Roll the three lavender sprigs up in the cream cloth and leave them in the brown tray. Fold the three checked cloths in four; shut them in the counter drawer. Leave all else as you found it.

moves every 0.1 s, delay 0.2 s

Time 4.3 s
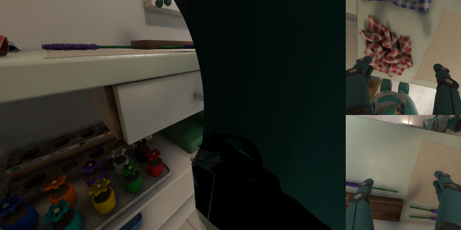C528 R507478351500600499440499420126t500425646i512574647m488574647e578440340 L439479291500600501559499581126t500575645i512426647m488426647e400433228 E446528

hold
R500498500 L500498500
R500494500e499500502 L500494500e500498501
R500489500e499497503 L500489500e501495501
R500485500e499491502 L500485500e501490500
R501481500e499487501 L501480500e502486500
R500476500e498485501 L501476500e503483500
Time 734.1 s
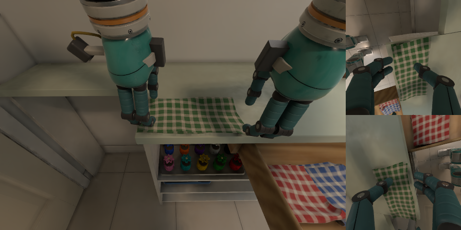C544 R541539294504597526481526405045t500468645i512531647m488531647e613470272 L493538303505597526519474595045t500532646i512469647m488469647e436430284 E500544

R489498497496515502500t500498500 L507498520496516501500
R489498498496516502500t500498500i500502500m500502500 L507498519496516501500t500503500i500498500m500498500
R488498498497516502500t500498500 L508498518496516501500
R489498499497516502500t500497500i500503500m500503500 L508499517497517501500t500502500i500497500m500497500
R490499499497515502500t500498500m500502500 L507499515497516501500
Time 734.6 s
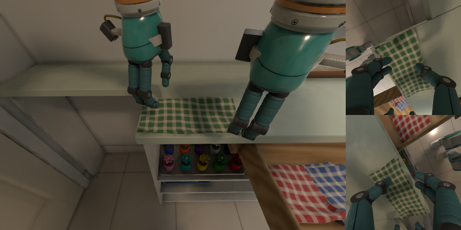C544 R536538292507598517454518413050t500466645i512533647m488533647e607472276 L497536314509598516545482587051t500535646i512467647m488467647e436433285 E500544

R490499500498515502500t500497500i500503500m500503500 L507499512497515501500t500502500i500497500m500497500
R490500501499515502500 L508500510498516501500
R490501502499515502500t500497500i500503500m500503500 L509501509498516501500t500503500i500497500m500497500
R490502502499515502500 L510501509498516501500
R489502504499516503500t500497500i500503500m500503500 L511502509498517502500t500503500i500497500m500497500
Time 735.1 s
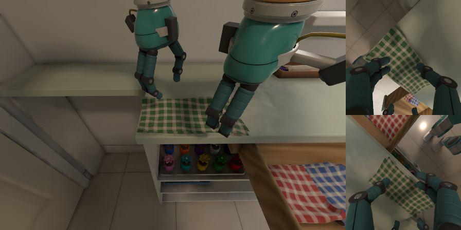C544 R530537292508599511431513429057t500462645i512536647m488536647e601475279 L501536321510599508569488571056t500537646i512464647m488464647e437440287 E500544

R489503506499517504500 L512503508498518502500
R489503507499518504500t500497500i500503500m500503500 L512504508498518502500t500503500i500497500m500497500
R489504507499517503500 L512504507498517502500
R489504507500517503500t500497500i500503500m500503500 L512504507498517502500t500503500i500497500m500497500
R490505507500516503500 L512505506498517502500
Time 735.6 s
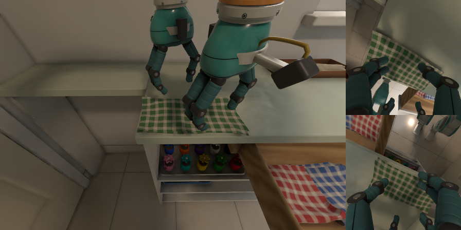C544 R524539295505600506411507454063t500459645i512540647m488540647e596479280 L507538325508600500589493546063t500541646i512460647m488461647e444448289 E500544

R491505507500515503500t500497500i500503500m500503500 L512505505499516502500t500503500i500497500m500497500
R491506507500514503500 L510506505499514502500
R492506507500513503500t500497500i500503500m500503500 L509505504499513502500t500503500i500497500m500497500
R494506506500511503500e497503500 L507506502500511502500
R496506505500508502500m500502500 L506507501500508502500
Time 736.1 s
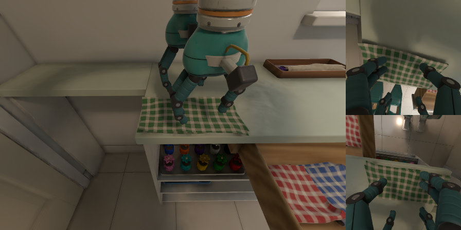C544 R518542298502600505402502482070t500456645i512543647m488543647e592483281 L513540328503600495598498518070t500544646i512457647m488457647e454455289 E500544

R497508504500506502500 L504508500500507502500
R497510503500506501500 L503510500500506501500
R498512503501505501500 L502511499500505501500
R498513503501504501500 L502513498500504501500
R499512502500503501500 L502512498500503501500
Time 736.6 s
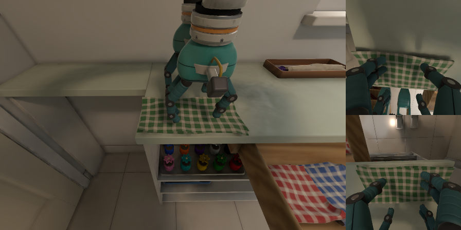C544 R516546301499600505400499497073t500454645i512544647m488545647e590486281 L515545328499600494600501503073t500545646i512456647m488456647e460460288 E500544

R499510502500502501500 L501511498
R499508501 L500508499501501500500
R500507500 L500507500
R501506500 L500506500
R501506500 L500506500
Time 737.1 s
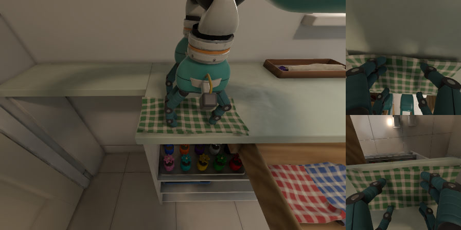C544 R515552302498600505400498500073t500454645i512544647m488545647e589489280 L516551327498600495600502499073t500545646i512456647m488456647e463464287 E500544

R500505500 L500505500
R499504500 L500504500
Lt500501500
R500502500i500501500 L500502500
L500502500
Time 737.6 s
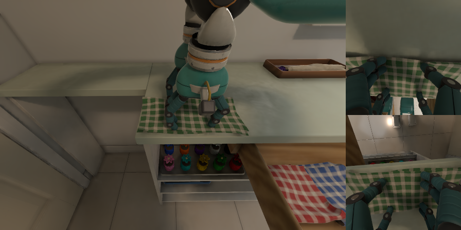C544 R515554302498600505400498500073t500454645i512544647m488545647e589490279 L516553327498600495600502499073t500546646i512456647m488456647e463466287 E500544

Ri500502500
hold
Lt500501500
Rt500504500i500498500m500497500 Lt500497500i500503500m500503500
Rt500510500i500493500m500493500 Lt500490499i500507499m500507499
Rt500521498i500484499m500485499 Lt500479497i500516498m500516498
R500502500t500530494i500476497m500477497 Lt500469493i500523496m500523496
Rt500528493i500476496m500477496 L499502500t500472493i500523496m500522496
Rt500521494i500480496m500480496 L500501500500500501500t500480495i500519497m500518497
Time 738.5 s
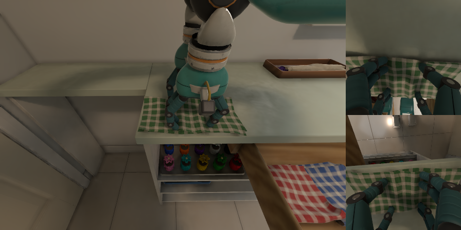C544 R516554302498600505400498500061t500461645i512539646m488539646e589490279 L516553327498600495600502499059t500538645i512461646m488462646e463466287 E500544

Rt500510498i500488498 Lt500492499i500511499
R501500500500500501500t500499502i500498501m500498501 Lt500502503i500502501m500502501
Rt500489505i500507503m500507503 L500500500500500501500t500511505i500493503m500493503
R500500500t500483506i500512504m500512504 Lt500516506i500488504m500488504
Rt500489505i500508504m500507503 Lt500511504i500493503m500493503
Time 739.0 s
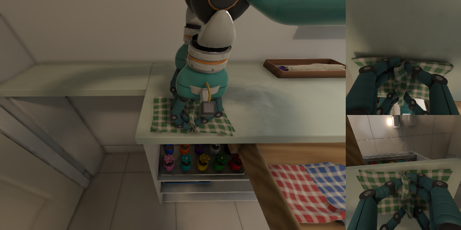C544 R516555302497600505400497500007t500490639i512514642m488514642e590491279 L516553327497600495600503499008t500511639i512485643m488485643e464466287 E500544

Rt500494503i500507503 Lt500508503i500496502
R500502500500500501500t500501502i500500502m500497501 Lt500501502i500503500m500503500
Rt500507498i500494499m500493498 L500502500499500501500t500494499i500507498m500507498
Rt500518493i500485495m500485495 Lt500484494i500514495m500514495
Rt500526488i500478492m500479492 L500503500500500501500t500475489i500520493m500520493
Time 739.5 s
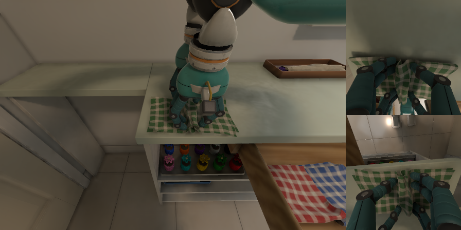C544 R516554302496600506400496500028t500477645i512523646m488523647e590491279 L516553327497600495600503499028t500522644i512477647m488477647e464466287 E500544

Li500517494m500517494
R500500500500500501500t500513495i500488496m500488496 Lt500487494i500512496m500512496
L500500500500500501500t500490496i500510497m500511496
Rt500513494i500488496m500488496 Lt500489496i500510497m500512496
Rt500514493i500487495m500487495
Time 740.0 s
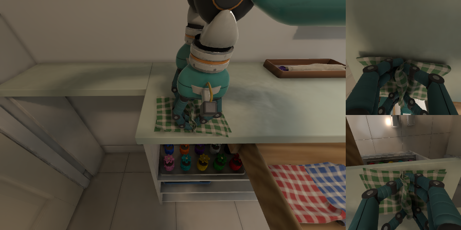C544 R516554302495600506400495500000t500493640i512510643m488510643e591491278 L516553327495600495600505499000t500505639i512492642m488490643e465466287 E500544

R500501500500500501500t500515493i500486495m500486495 Lt500488494i500512495m500513495
Ri500486494 L500501500500500501500t500487494i500513495m500514494
R500501499500500501500t500516492m500486494 Lm500515494
Ri500485493m500485493 L500501501500500501500
Rt500517491 Lt500486493i500514494
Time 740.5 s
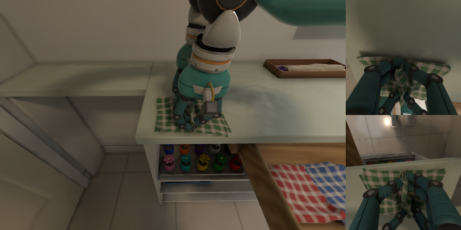C544 R516555302494600506400494500000t500493641i512510644m488510644e591491278 L516554327494600495600506499000t500505640i512492643m488490644e466467286 E500544

Lm500516493
Lt500485492
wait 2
R500498500 L500498500
R500494500 L499495500
R500490500i500484493m500484493 L499490501
R500487500 L500487501i500515493
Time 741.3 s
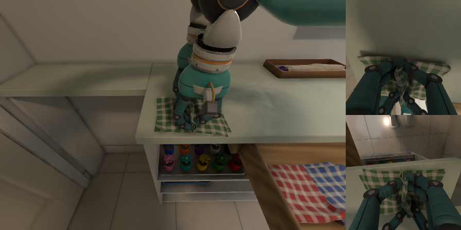C544 R516554302493600505400493501000t500493642i512510644m488510645e592491278 L516553327493600495600507499000t500505641i512492644m488490645e467467286 E500544

R500486500 L501486500500500499500t500485492
R500485500 L500485500
R500485500500500499500 L499485500
R500486499 L500486500m500517492e497487501
R500486499499500499500 L500486500500499499500e497487501
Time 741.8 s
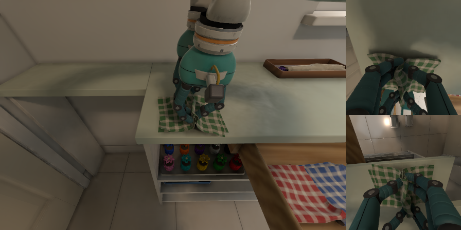C544 R516547302493600506400493500000t500493642i512510645m488509645e592488279 L516546327494600495600506499000t500504641i512492644m488490645e464461287 E500544

R500486500499500499500 L500486500
R500485501500499499500 L499485501500499499500
R500486499500499499500 L499487500499499499500
R501485499500499498500 L499485500500499498500
R501485500500498498500 L499485500500498498500
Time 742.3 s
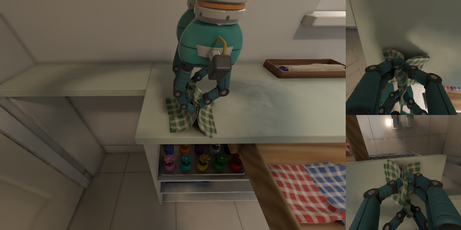C544 R516539302495600505400495500000t500493642i512510645m488509645e591483281 L516538327495600495600505500000t500504641i512492644m488490645e462455288 E500544

R500487500500497499500 L499486500500497498500
R500488499500498499500 L499488500
R501489500500498498500 L499490501500498499500
R501491500500497498500 L498491501500497498500
R501493500500496498500 L498493500500495498500
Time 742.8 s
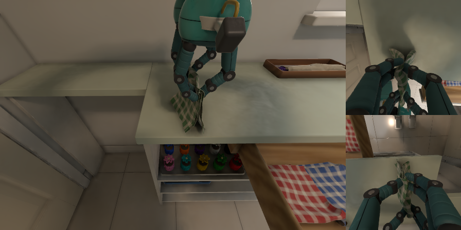C544 R516532302498600505400498496000t500493642i512510645m488509645e591479283 L515531327499600495600502503000t500504641i512492644m488490645e458450288 E500544

R502494500500494498500 L497494499500494498500
R503495500500492498500 L496494499500492498500
R504495501501490498500 L496495498500489498500
R505495502501487498500 L495495498500487497500
R505495502501486497500 L494495497500486497500t500484491i500515493
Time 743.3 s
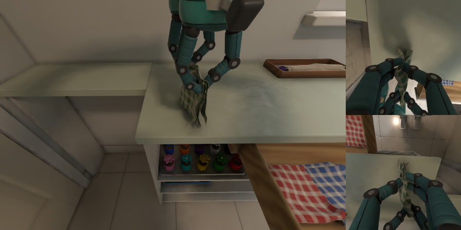C544 R517528302501600506401502487000t500493642i512510645m488509645e590476284 L514526327503600495599498513000t500504641i512492644m488491645e454447288 E500544

R505495502501485497500 L493496497500485497500
R505496502501485498500 L494497497500486498500
R503498502501490499500 L497498498500491499500
L499499499
R501500500
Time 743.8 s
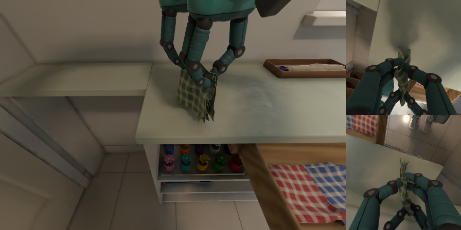C544 R520525303503600508408506461000t500493642i512510645m488509645e592472284 L511524325509600497592493538000t500504641i512492644m488491645e447443288 E500544

hold
hold
R502499501501493499500 L497499498500493499500
R504497502502486498500 L495498496501486497500
R505497503502484497500 L494497496501483497500
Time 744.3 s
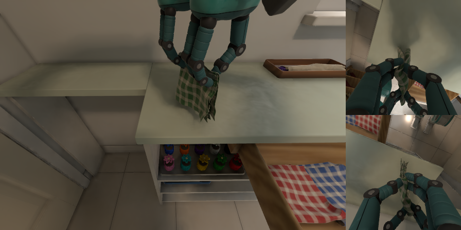C544 R520525303503600509409507458000t500493642i512510645m488509645e592472284 L511524325509600497591493541000t500504641i512492644m488491645e446442288 E500544

R505498503502484497500 L494498496501484497500
R504499503502485498500i500484493 L495499497501485497500
R504499503502486498500 L496499497501486497500
R503499502502487498500 L497499496501487498500e495489497
R502500502503488498500 L497500496502488498500
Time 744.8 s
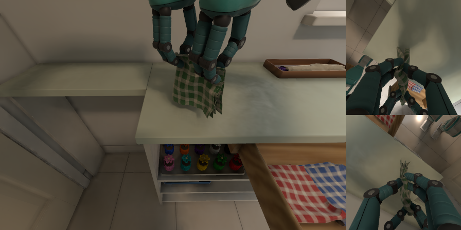C544 R523524305504599514425512435000t500493642i512510645m488509645e594470283 L508523323514599503575487565000t500504641i512492644m488491645e439438287 E500544

R503500503503488498500 L497500496502488498500
R503500504503488497500 L497500496502488498500
R502500504504488498500 L498500496503488498500
R502500503504487498500 L498500495504487498500
R503500503504487498500m500485493 L498500495504487499500
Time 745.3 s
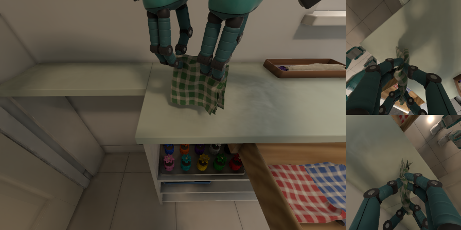C544 R519527306504598520443519420000t500493642i512509645m488509645e591472282 L502526321517598510557482580000t500504641i512492644m488491645e432436285 E500544

R502500504504487498500 L498500495504487499500
R502501505504487498500 L498500495504487498500
R502500504504488498500 L498500495504488498500
R502500504504488499500 L498500496505488499500
R502500504504489499500i500484493 L499500496505488499500
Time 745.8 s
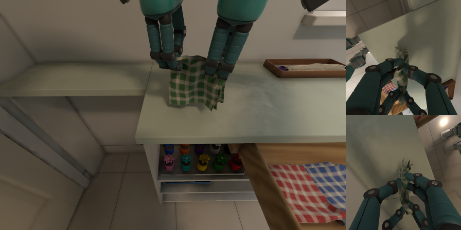C544 R520527309502596528465527410000t500493642i512509645m488508645e594470281 L501526318517596521536474590000t500504641i512492644m488491645e433429282 E500544

R502500504504490499500 L499501496504489499500e512489495
R502500504504490499500t500518491 L498501496504490500500
R502500504504490499500 L499500496504490500500
R502501503504491498500t500518490 L499501496503491499500
R501500503503493499500t500518490i500483492m500484493 L499500497503492499500
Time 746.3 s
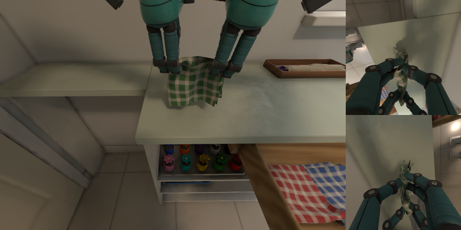C544 R526523312497593535484534407000t500493642i512509645m488508645e602466279 L505523317513594533516465592000t500504641i512492644m488491645e443420280 E500544

R501500503503494499500 L498500498503493500500
R501500502502495500500 L499500498503494500500
R501500501502496500500 L499500498502496500500i500515493
R501500501t500519490 L499500499501498500500
L500500500500499500500
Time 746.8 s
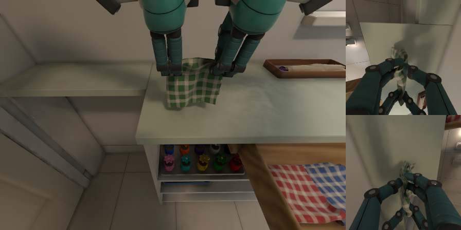C544 R527524313493591540497540408000t500493642i512509645m488509645e605465278 L505523315509591540503460592000t500504641i512492644m488491645e447418279 E500544

Ri500483492m500483492
R501500500t500519489
Ri500482492
hold
hold
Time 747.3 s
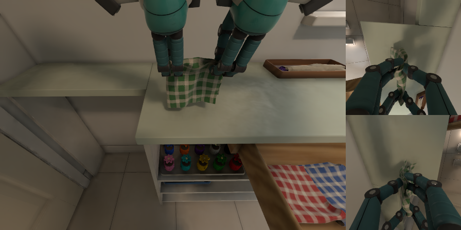C544 R527524313492591541499541409000t500493643i512509645m488509645e605465278 L505523315508591540501459591000t500504641i512493644m488491645e447418279 E500544

hold
hold
B499500500
B491498500
B476494500
L500499497 B462490500
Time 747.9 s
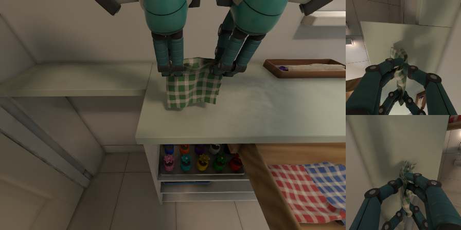C544 R527524313492591541499541409000t500493643i512509646m488509645e605465278 L505523315508591540501460591000t500504641i512493644m488491645e447418279 E500544

B454488500
B454489500
B463491500
B478494500
hold
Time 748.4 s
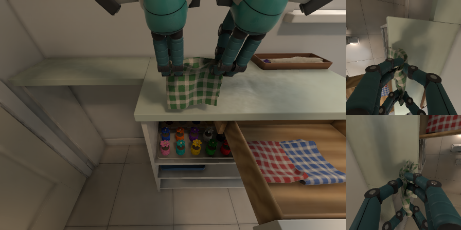C544 R523528311493591541497541409000t500493643i512509646m488509645e600470277 L501527314509591541503459591000t500504641i512493644m488491645e442422282 E500544

B500498500
B501495500
B498492500
B496488500
B494485500
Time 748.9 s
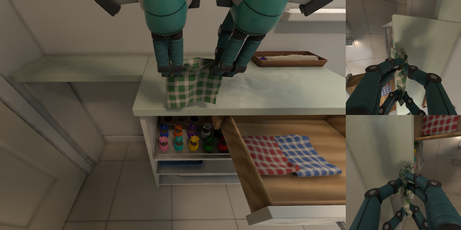C544 R523528313493591541499541409000t500493643i512509646m488509645e601470278 L501527315508591540500460591000t500504641i512493644m488491645e443422279 E500544

B493482500
B493480500
B492477500
B491474500
B490472500
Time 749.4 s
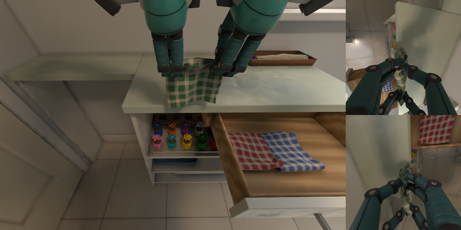C544 R523528313492591541500541409000t500493643i512509646m488509645e600470278 L501527314508591540500459591000t500504641i512493644m488491645e442422279 E500544

B490471500
B489469500
L499500500 B489467500
B488465500
B488464500
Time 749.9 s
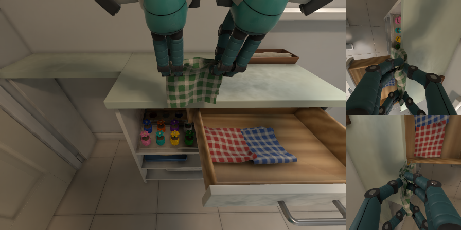C544 R524525315493591541499541409000t500493643i512509646m488509645e601466280 L502524317508591540501460591000t500504641i512493644m488491645e442419282 E500544

B487463500
B487462500
B487461500
B487461500
B486460500
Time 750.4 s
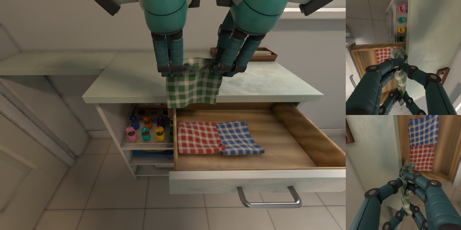C544 R529529315493591541498541409000t500493643i512509646m488509645e605470279 L507527317509591540501459591000t500504641i512493644m488491645e447423282 E500544

B486460500
B487461500
B487463500
B487463500
B488464500
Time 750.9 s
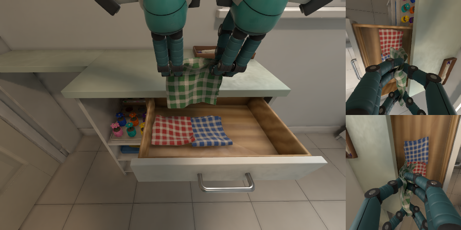C544 R520528312493591541497541409000t500493643i512509646m488509645e595470276 L498527314509591540502459591000t500504641i512493644m488491645e437423280 E500544

B488465500
B488466500
B489468500
B490471500
B491473500
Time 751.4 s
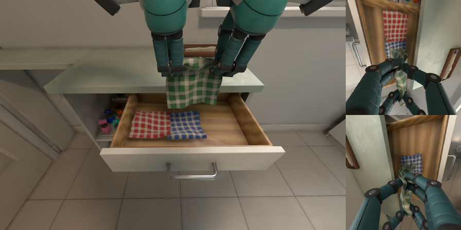C544 R524527314492591541499541409000t500493643i512509646m488509645e601469280 L502526316508591540501459591000t500504641i512493644m488491645e442421281 E500544

B492475500
B492477500
B493480500
B494483500
B495485500
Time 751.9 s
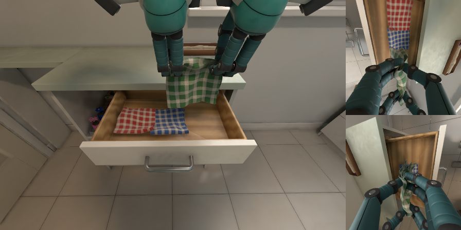C544 R519529317492591541499541409000t500493643i512509646m488509645e597470282 L497528319508591540501459591000t500504641i512493644m488491645e438423284 E500544

B496488500
B497492500
B498495500
hold
hold
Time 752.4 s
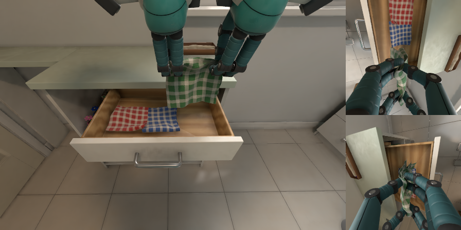C545 R523528314492591541500541409000t500493643i512509646m488509645e601469279 L501527315508591540500459591000t500504641i512493644m488491645e443422279 E500544

L500500500
R500500500 L500500500
hold
hold
hold
